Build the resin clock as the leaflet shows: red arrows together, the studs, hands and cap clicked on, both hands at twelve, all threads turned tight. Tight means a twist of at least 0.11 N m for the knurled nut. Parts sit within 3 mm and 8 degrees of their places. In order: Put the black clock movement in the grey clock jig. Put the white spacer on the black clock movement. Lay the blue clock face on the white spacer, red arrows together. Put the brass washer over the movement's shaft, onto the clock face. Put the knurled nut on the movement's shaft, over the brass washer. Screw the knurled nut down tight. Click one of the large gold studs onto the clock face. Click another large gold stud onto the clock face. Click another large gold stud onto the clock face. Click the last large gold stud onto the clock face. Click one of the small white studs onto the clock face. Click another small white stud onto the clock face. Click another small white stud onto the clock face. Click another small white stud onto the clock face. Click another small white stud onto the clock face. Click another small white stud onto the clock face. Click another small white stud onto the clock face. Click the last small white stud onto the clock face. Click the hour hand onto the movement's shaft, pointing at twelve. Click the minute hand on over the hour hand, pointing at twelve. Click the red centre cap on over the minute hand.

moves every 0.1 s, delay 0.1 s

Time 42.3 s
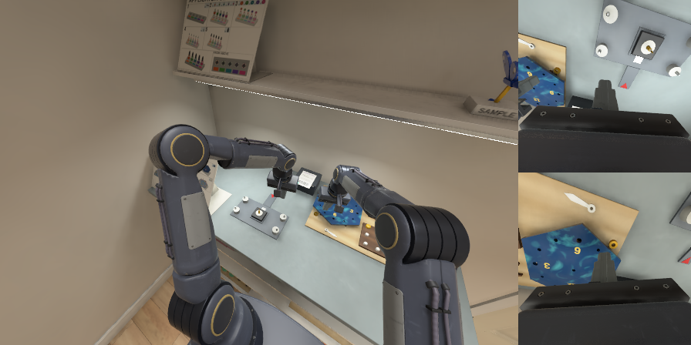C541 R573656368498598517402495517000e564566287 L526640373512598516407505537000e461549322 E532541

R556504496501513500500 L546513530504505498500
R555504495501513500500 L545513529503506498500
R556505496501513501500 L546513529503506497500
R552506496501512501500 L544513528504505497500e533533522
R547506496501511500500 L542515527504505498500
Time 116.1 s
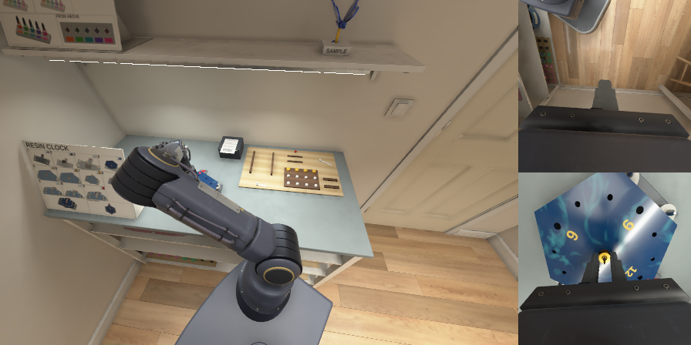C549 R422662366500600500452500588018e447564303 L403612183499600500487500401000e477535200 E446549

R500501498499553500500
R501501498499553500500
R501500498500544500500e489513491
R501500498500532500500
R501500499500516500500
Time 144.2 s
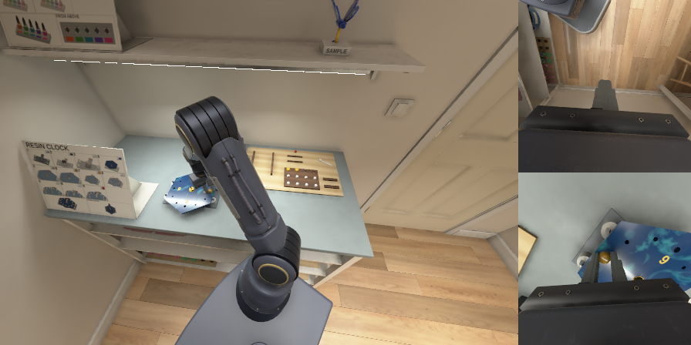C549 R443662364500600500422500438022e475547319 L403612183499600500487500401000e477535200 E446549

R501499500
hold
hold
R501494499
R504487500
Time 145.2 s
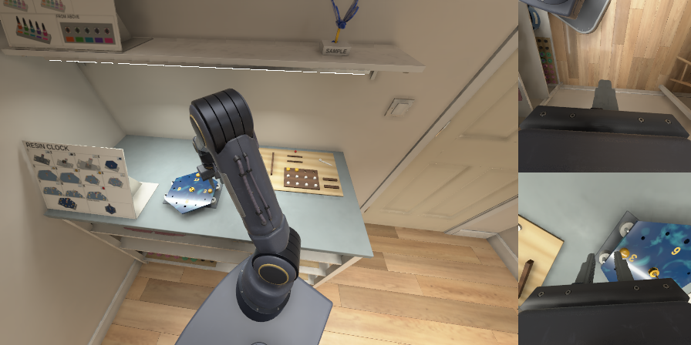C549 R455655368500600500415500447032e482543318 L403612183499600500487500401000e477535200 E446549

R553500518500514500500
R553500518500514500500
R554500519500514499500
R552501518500514499500
R553501518500514500500
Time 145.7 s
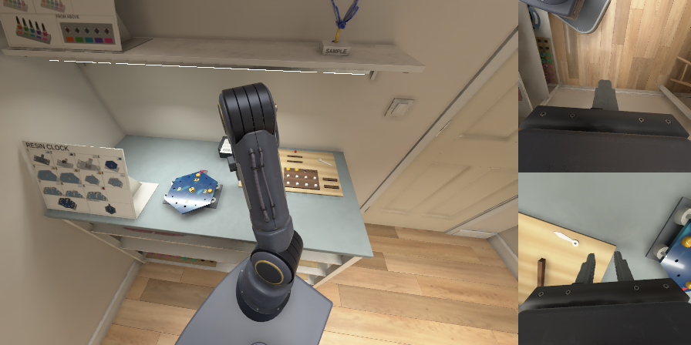C549 R483655379500600500404500470032e493542322 L403612183499600500487500401000e477535200 E446549

R554500518500514500500
R552500518500514500500
R553500518500514500500
R552500518500514500500
R553500518501514499500
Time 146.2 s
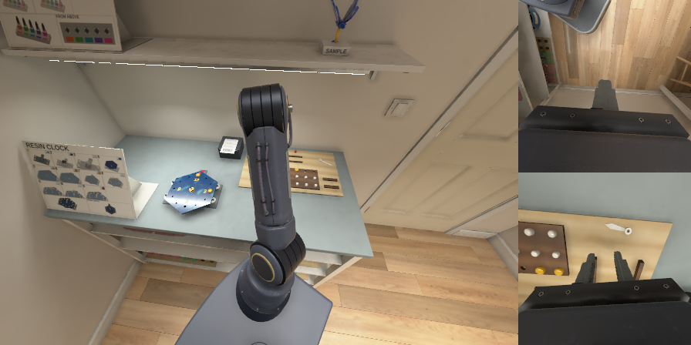C549 R511655389499600499400499497032e501545330 L403612183499600501487500401000e477535200 E446549

R552500518501514499500e507515520
R552500518500514500500e508517522
R552501518500514500500
R545501515500512500500
R535500511500510500500
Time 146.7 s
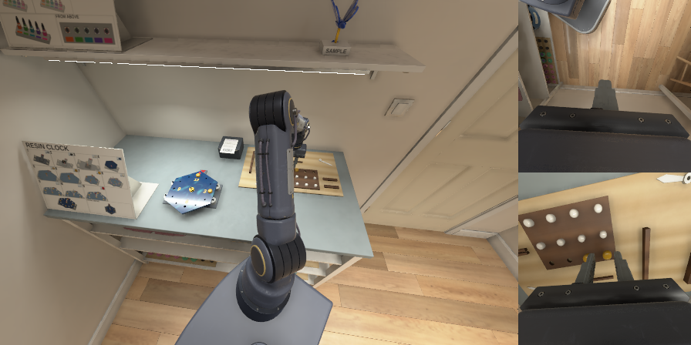C549 R538656399500600500403500522032e506553341 L403612183499600501487500401000e477535200 E446549

R521499507501506500500
R509499503
R503498500
R501499499500500499500
R500499499
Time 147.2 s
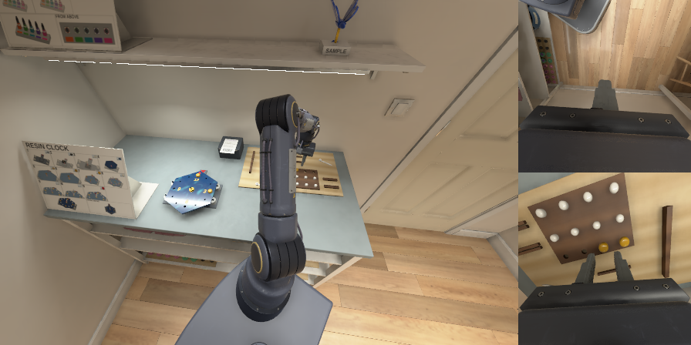C549 R547656402499600500404499529032e510557346 L403612183499600500487500401000e477535200 E446549

hold
hold
hold
R499499498
hold
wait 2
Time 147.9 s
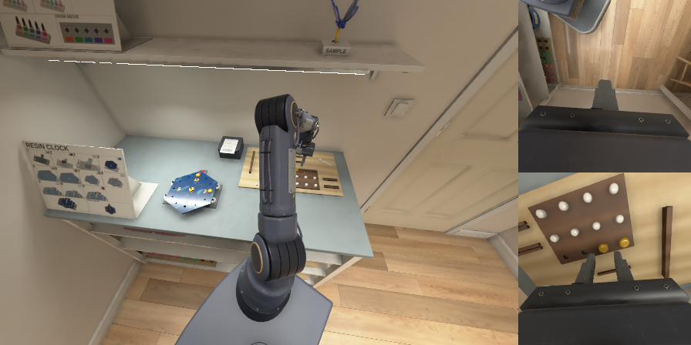C549 R546656402500600500404500529032e509557345 L403612183499600500487500401000e477535200 E446549

R500505499500501500500
R500512498
R500517498
R500519499
R500517499
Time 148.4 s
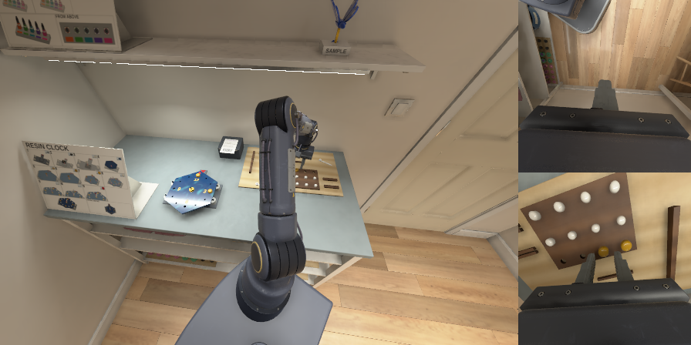C549 R546662401500600500405500530032e509559347 L403612183499600500487500401000e477535200 E446549

R500512499
R499507499
R500502499
hold
hold
R500499499501500500468
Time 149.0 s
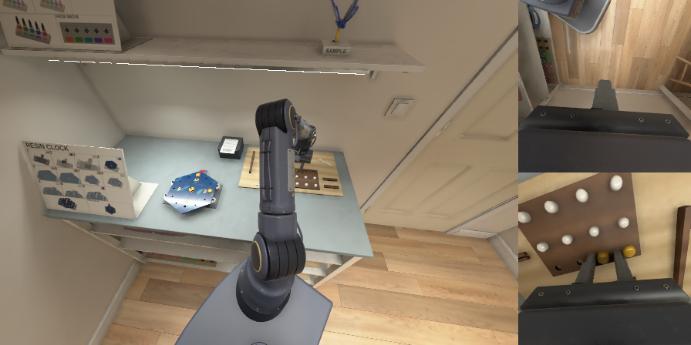C549 R546667401500600500405500530032e509562350 L403612183499600500487500401000e477535200 E446549

hold
hold
hold
hold
hold
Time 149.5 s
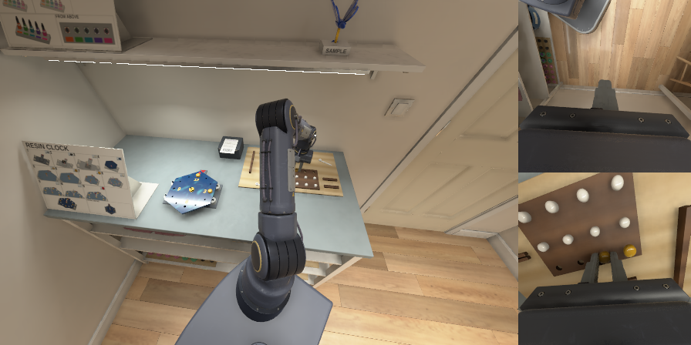C549 R546667401500600500405500530019e510562350 L403612183499600500487500401000e477535200 E446549

hold
hold
R499493499
R499485498
R494476497500498501500
R487473494500496500500
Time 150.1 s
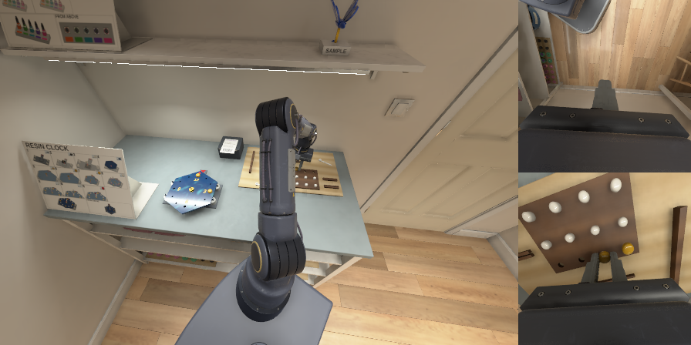C549 R545661401500600501404499529019e509559347 L403612183499600500487500401000e477535200 E446549

R474479487500492500500
R461488482500488500500e486479477
R452495479499486500500
R450498478499485500500
R448498477500484500500
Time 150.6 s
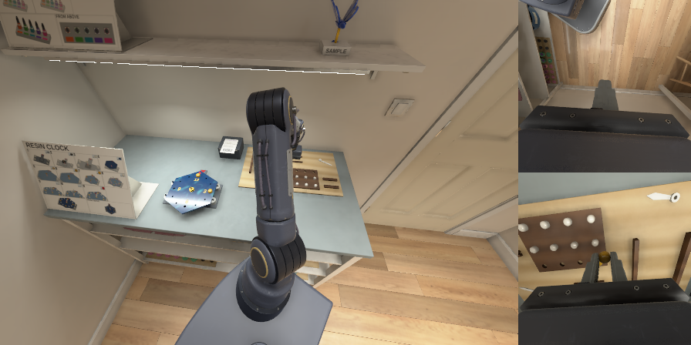C549 R527656393500600500401500511019e505550337 L403612183499600500487500401000e477535200 E446549

R449498477500484500500
R448498477500484500500
R449499477500485500500
R450499478500485501500
R450498478500485501500
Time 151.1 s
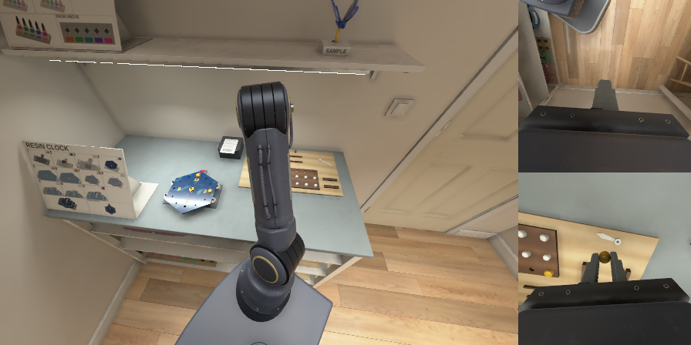C549 R500655381500600501402500482019e501542326 L403612183499600500487500401000e477535200 E446549

R449498478500484500500
R449499477499484500500
R449499478499485500500
R449498477500484501500e481499489
R450498477500484501500e480500489
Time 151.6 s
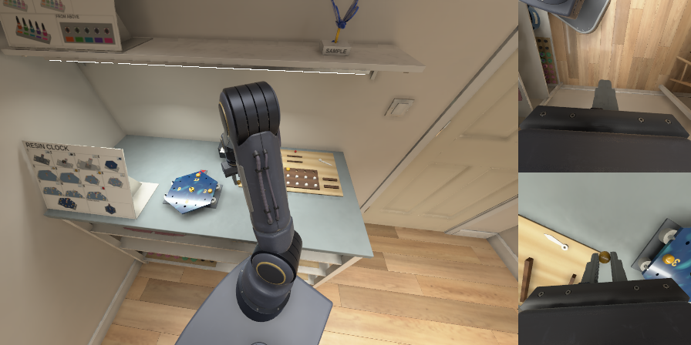C549 R470654369500600500413500451019e492540318 L403612183499600500487500401000e477535200 E446549

R449499477500484500500
R449499478500485500500
R450498479500485501500
R450498478500484501500
R450499478500484501500
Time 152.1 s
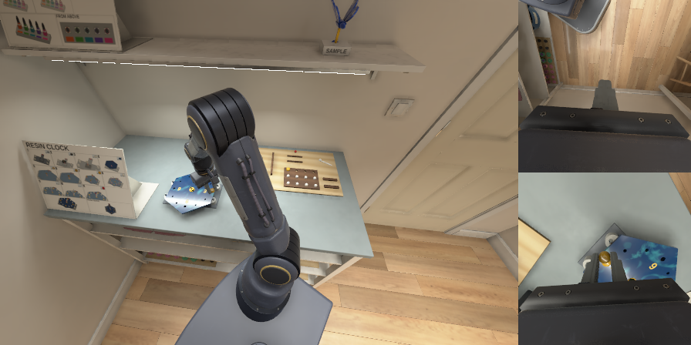C549 R445654358499600500429500430019e483541314 L403612183499600500487500401000e477535200 E446549

R449499478500485501500
R451499479500485500500
R460502482500487500500
R470505486500491501500
R483505492500495501500
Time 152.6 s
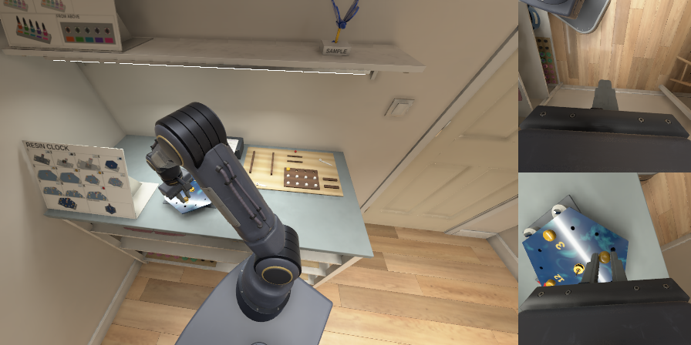C549 R420655347500600500449500414019e470546311 L403612183499600500487500401000e477535200 E446549

R494503497
R500501499
hold
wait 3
R502500501
hold
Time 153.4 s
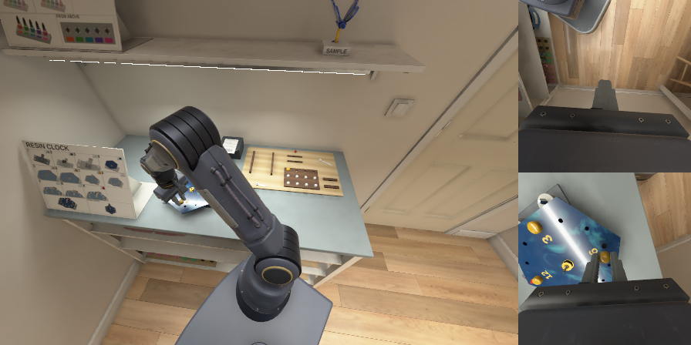C549 R417656346499600500452500412019e467548311 L403612183499600500487500401000e477535200 E446549

hold
hold
R503501498
R505504497
R505507496
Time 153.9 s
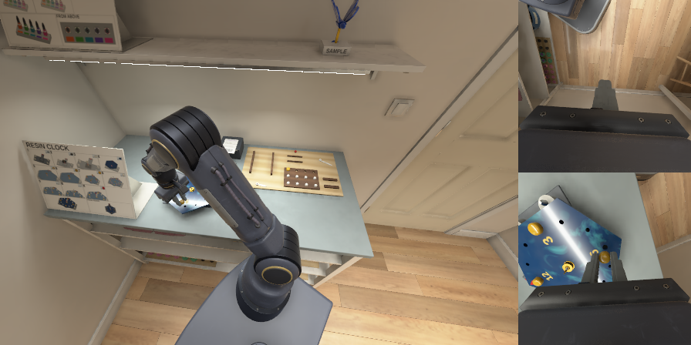C549 R418657346499600500452500412019e467548311 L403612183499600500487500401000e477535200 E446549

R505509497
R504510498
R502509499
R501507499
hold
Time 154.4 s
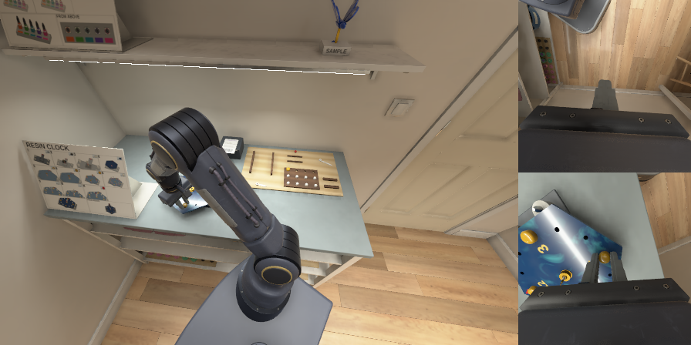C549 R419662345499600500452500412019e466549312 L403612183499600500487500401000e477535200 E446549

hold
hold
R501504500
R501507500
R501508500
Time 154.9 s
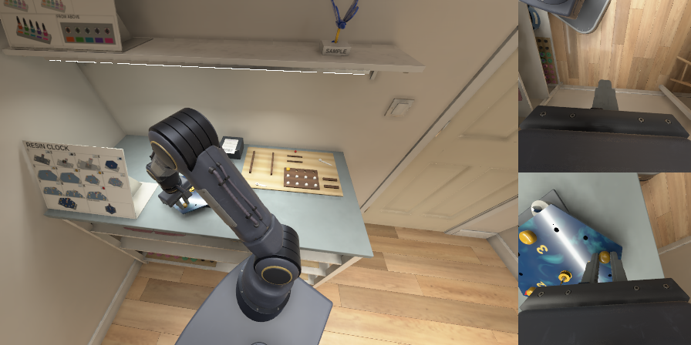C548 R419662345499600500452500412019e466549312 L403612183499600501487500401000e477535200 E446549

R502509500
R502507500
R502505500
R502500500
R502496500
R502495500
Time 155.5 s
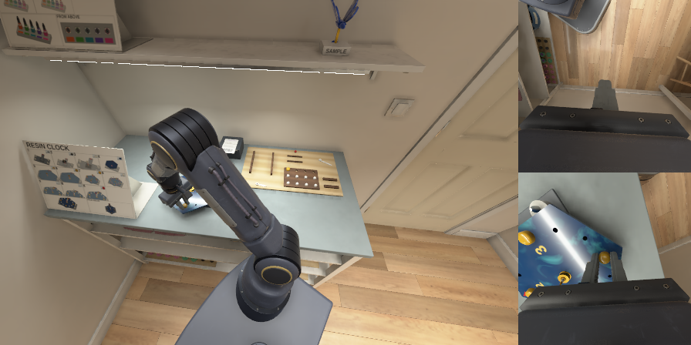C549 R419662345499600500452500412019e466549312 L403612183499600501487500401000e477535200 E446549

R501494500
hold
hold
hold
R501499499
R501501499
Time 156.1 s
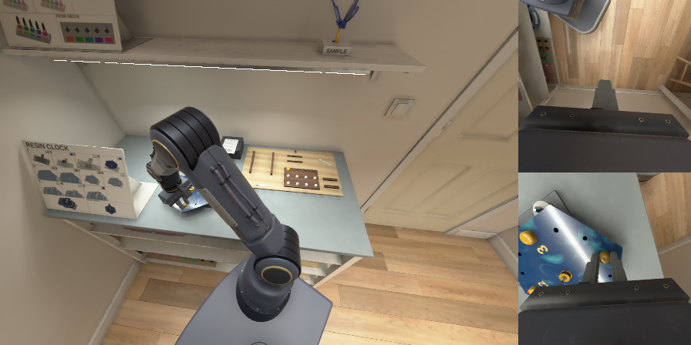C549 R420661345499600500452499412019e467549312 L403612183499600500487500401000e477535200 E446549

hold
R501501500501500500513
hold
hold
hold
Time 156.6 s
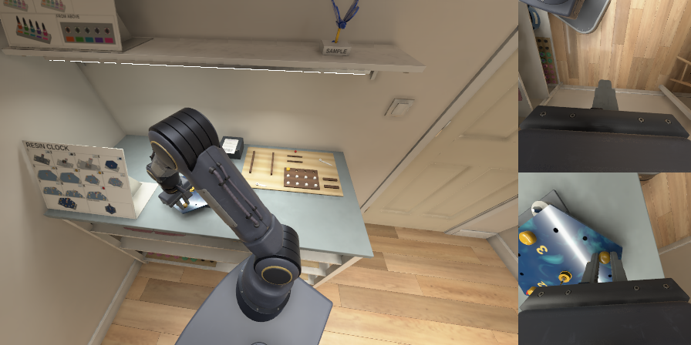C549 R420662345499600501452500412019e466549311 L403612183499600500487500401000e477535200 E446549

hold
hold
R500498499
R501493499
R503488501
R512484505500504500500
